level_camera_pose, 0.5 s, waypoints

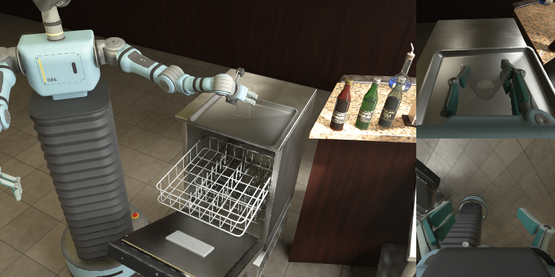R -636 785 742, 0 100 0, -96 0 -28, 120. L 157 676 1206, 44 58 69, 85 0 -53, 61. Camera 1911, 1 59 81, 100 -1 0
R341696436500600500404500472120 L539669551544558569585500447061

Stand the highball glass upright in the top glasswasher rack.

L541665549551558563578500437051
